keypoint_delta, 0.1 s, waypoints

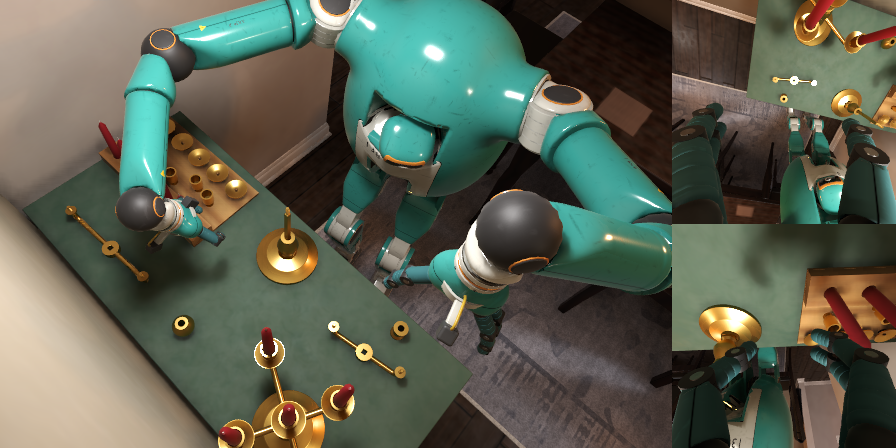R -193 864 446, 26 89 37, -77 -4 64, 60, tips 0 -39 145, 12 37 147, -12 38 147. L 195 572 182, 0 100 0, -85 0 52, 126, tips 0 75 145, 12 -74 147, -12 -74 147. Base. Camera 1014, 9 88 47, 100 -10 0

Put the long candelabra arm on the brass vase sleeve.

R473510489485503529452501492t500500500i500500500m500500500 L499501499501499501501499501 B500500500
